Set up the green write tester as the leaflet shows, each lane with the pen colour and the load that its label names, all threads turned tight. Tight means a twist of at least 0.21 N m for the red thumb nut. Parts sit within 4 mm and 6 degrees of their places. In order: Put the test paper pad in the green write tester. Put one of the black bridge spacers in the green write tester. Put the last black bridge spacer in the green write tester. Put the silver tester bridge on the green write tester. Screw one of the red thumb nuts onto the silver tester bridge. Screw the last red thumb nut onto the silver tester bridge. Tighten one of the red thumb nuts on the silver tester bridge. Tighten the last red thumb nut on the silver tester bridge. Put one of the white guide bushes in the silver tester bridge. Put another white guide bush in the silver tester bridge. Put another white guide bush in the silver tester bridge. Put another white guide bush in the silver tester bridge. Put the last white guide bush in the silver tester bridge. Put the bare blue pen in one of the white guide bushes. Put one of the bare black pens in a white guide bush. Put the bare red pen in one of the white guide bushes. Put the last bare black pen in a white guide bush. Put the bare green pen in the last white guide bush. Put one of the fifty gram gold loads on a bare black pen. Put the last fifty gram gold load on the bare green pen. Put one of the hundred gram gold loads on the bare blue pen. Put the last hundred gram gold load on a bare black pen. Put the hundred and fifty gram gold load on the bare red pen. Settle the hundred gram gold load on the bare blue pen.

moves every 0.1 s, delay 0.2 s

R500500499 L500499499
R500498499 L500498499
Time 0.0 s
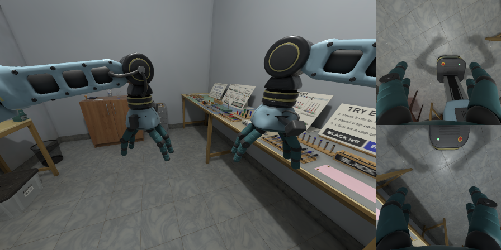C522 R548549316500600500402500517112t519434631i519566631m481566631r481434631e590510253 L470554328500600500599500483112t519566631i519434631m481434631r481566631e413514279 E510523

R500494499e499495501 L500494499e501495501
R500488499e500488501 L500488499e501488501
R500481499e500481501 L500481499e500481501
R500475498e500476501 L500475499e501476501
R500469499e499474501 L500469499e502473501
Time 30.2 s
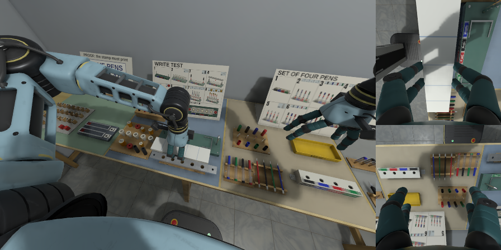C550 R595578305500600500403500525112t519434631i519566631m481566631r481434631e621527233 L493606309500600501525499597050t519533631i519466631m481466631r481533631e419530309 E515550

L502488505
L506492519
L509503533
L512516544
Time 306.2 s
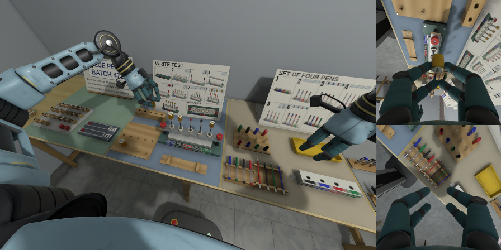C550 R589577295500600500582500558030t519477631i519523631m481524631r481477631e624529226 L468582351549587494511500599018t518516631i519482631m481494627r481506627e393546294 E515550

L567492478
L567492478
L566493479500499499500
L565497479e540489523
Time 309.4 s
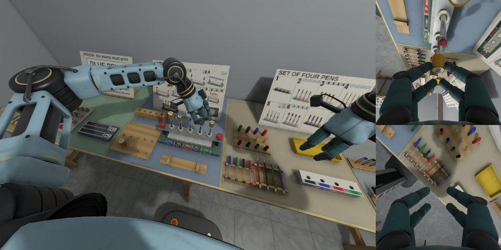C550 R589577294500600500582500558030t519477631i519523631m481524631r481477631e624529226 L518593337552585495507502600019t518517632i519482631m481490628r481509628e418544312 E515550

Lr500501500
L500500500
L502500501
L503500502
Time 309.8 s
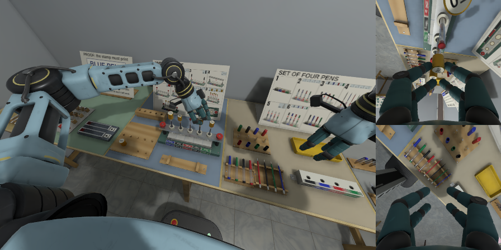C550 R589577295500600500582500558030t519477631i519523631m481524631r481477631e624529226 L516593337552585495507502600019t518517632i519482631m481490629r481510628e417544311 E515550

L502500502
L500500498
L498500494
L498500493
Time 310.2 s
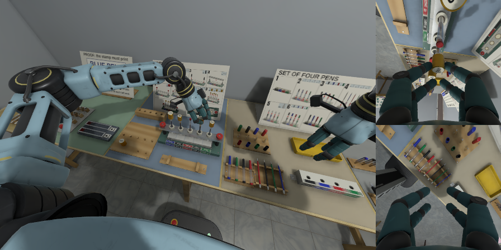C550 R589577295500600500582500558030t519477631i519523631m481524631r481477631e624529226 L517593338552586495507502600019t518517632i519482631m481490629r481510628e418544311 E515550

L498500495
hold
hold
hold
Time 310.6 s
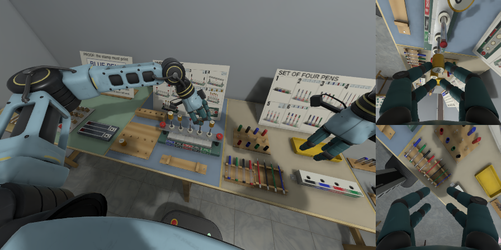C550 R589576295500600500582500558030t519477631i519523631m481524631r481477631e624529226 L517593336552586495507502600019t518517632i519482631m481490629r481510628e417544311 E515550

Lt500496498i500506498
Lt500499499i500502499
Lt500501500i500499500m500499500r500501500
Lt500503500i500497500m500497500r500503500
Lt500505500i500495500m500494500r500506500
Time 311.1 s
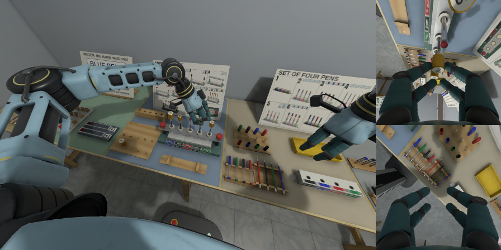C550 R589577295500600500582500558030t519477631i519523631m481524631r481477631e624529226 L517593336552586495507502600020t518518631i519481631m481490629r481510628e417544311 E515550

Lt500513500i500488500m500485502r500515502
Lt500509500i500492500m500485502r500515502
Lm500488502r500512502
hold
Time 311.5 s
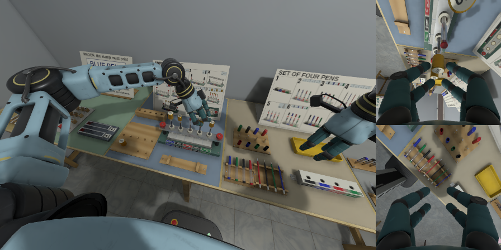C550 R589577294500600500582500558030t519477631i519523631m481524631r481477631e624529226 L517593336552586495507502600032t518524631i519476631m481484629r481516629e417544311 E515550

hold
L499498499m500498500r500502500
L499491499
L498482499
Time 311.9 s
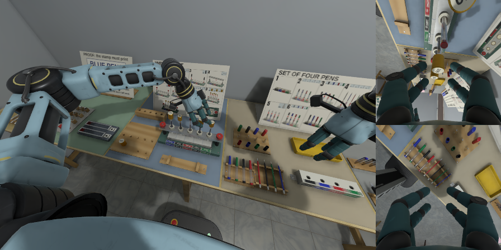C550 R589577294500600500582500558030t519477631i519523631m481524631r481477631e624529226 L517593336552585495507502600042t518529631i519471631m481472631r481528631e417544311 E515550

L489471499500501500500
L478465498
L460471498
L446483498500501500500
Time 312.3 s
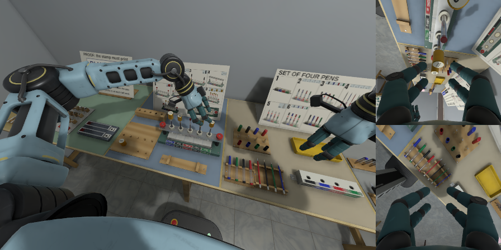C550 R589577294500600500582500558030t519477631i519523631m481524631r481477631e624529226 L516588336552586495507502600042t518530631i519471631m481471631r481529631e416543311 E515550

L436496498500502500500
L432505497500502501500e455509467
L431509497500502501500e458509464
L432511497e460510461
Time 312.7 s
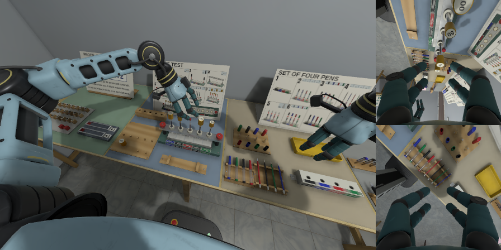C550 R589577294500600500582500557030t519477631i519523631m481524631r481477631e624529226 L501581336552585495508501600042t518530631i519471631m481471631r481529631e405543304 E515550

L432511497500502501500
L432511497500502501500
L432512497
L432511497500502502500
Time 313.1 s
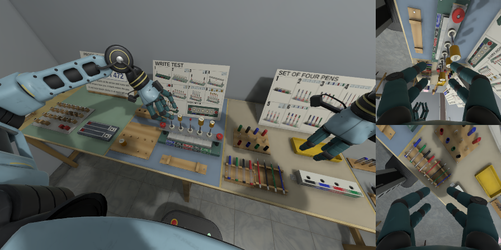C550 R589577295500600500582500558030t519477631i519523631m481524631r481477631e624529226 L479584335552585494510501600042t518530631i519471631m481471631r481529631e391546291 E515550

L432511497500502502500
L432511497
L432512497500502501500
L432514497500502501500
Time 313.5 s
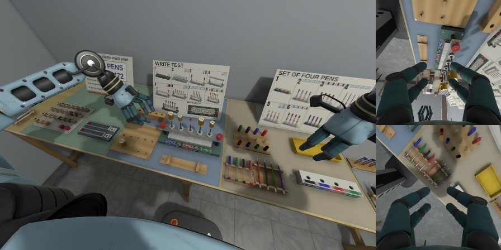C550 R589577295500600500582500558030t519477631i519523631m481524631r481477631e624529226 L457588334551586494512500599042t518530631i519471631m481471631r481529631e383550277 E515550

L435521497
L440530497500502501500
L453543497e498505486
L465553498500502502500e499505493
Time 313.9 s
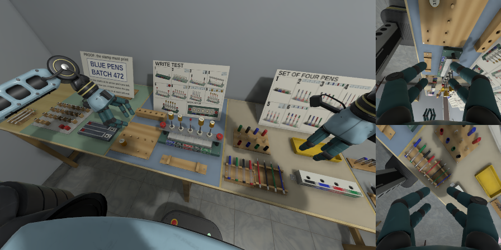C550 R590577295500600500582500558030t519477631i519523631m481524631r481477631e624529227 L435592334551586493513500599042t518530631i519471631m481471631r481529631e379551266 E515550

L480559498e501504500
L490558498e502502505
L496548498e502502506
L499536498501500501500
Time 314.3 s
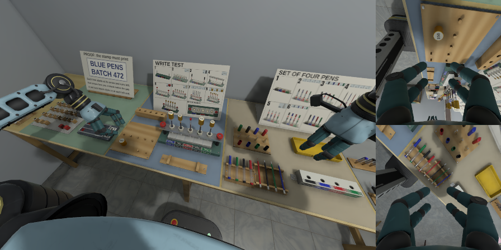C550 R590576295500600500582500558030t519477631i519523631m481524631r481477631e624529227 L422608333550586492516501599042t518530631i519471631m481471631r481529631e378552263 E515550

L500520499
L500509499
hold
hold
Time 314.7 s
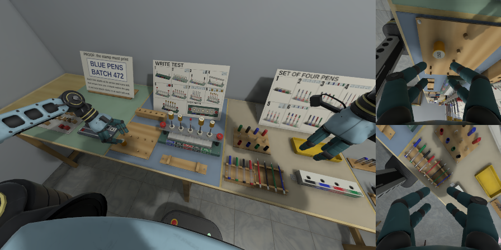C550 R590576295500600500582500558030t519477631i519523631m481524631r481477631e624529227 L421622333550586491516501599042t518530631i519471631m481471631r481529631e378553265 E515550

hold
hold
hold
L501499499
L502499499
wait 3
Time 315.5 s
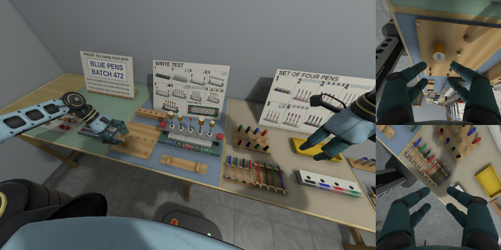C550 R590576295500600500582500558030t519477631i519523631m481524631r481477631e624529227 L421622333549587492516500599042t518530631i519471631m481471631r481529631e378553265 E515550

L501508499
L501516499
L501523499
L500522499
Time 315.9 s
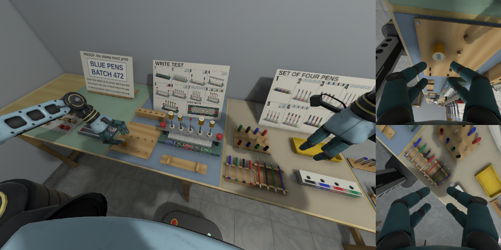C550 R590576295500600500582500558030t519477631i519523631m481524631r481477631e624529227 L421624333549587492516500599042t518530631i519471631m481471631r481529631e378553265 E515550

L500516499501500500500
hold
hold
hold
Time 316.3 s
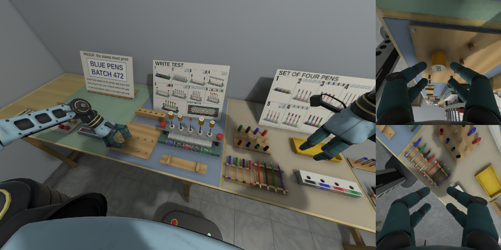C550 R590576295500600500582500558030t519477631i519523631m481524631r481477631e624529227 L421630333549587492516500599042t518530631i519471631m481471631r481529631e379554268 E515550

hold
Lt500488500i500512500m500511500r500489500
hold
Lt500487500i500512500m500512500r500489500
Lt500499500i500505500m500505500
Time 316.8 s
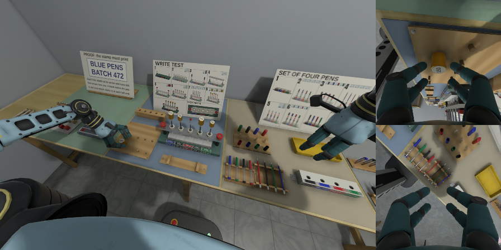C550 R590576295500600500582500558030t519477631i519523631m481524631r481477631e624529227 L421631333549587492516500599038t518527631i519473631m481473631r481527631e379554268 E515550

Li500500499m500505500r500496500
Li500500499m500504500r500496500
Lt500494498i500507498m500503499r500497499
Lt500489497i500514496m500509497r500491497
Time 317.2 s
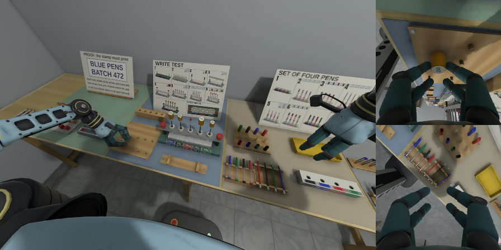C550 R590576295500600500582500558030t519477631i519523631m481524631r481477631e624529227 L421631333549587492516500599025t518521632i519479632m481483631r481517631e379554268 E515550

Lt500485495i500520493m500514494r500486494
Li500521492m500514494r500487494
L500494499m500509496
L500486499m500506497r500494497
